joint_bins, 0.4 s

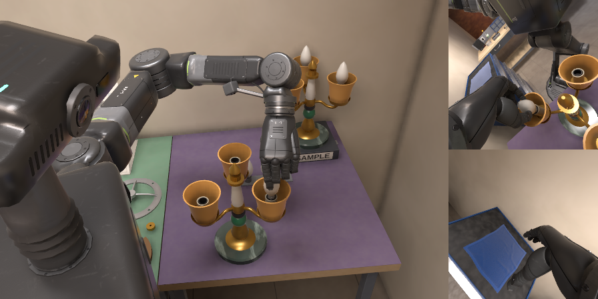R joints 18 108 19 88 107 -90 4, 339 -518 510, 0 0 -100, 100 0 0, 96, tips 15 -12 123, 21 106 124, 4 106 125, -13 107 122, -28 104 102. L joints 94 59 -86 105 129 -86 -72, 352 203 267, 0 0 -100, 50 87 0, 13, tips 15 -26 124, 15 -65 125, 6 -44 72, -10 -42 64, -22 -40 58. Torso joints 378. Base. Camera 91 -308 811, 24 74 -62, 93 -37 -8

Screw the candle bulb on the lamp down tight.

128 128 128 128 128 128 128 255 128 128 128 128 128 128 128 128 128 128 128 128 128 128 128 128 128 128 128 128 128 128 0 123 125 129 134 130 128 128 128 128 128 128 128 128 128 128 128 128 128 128
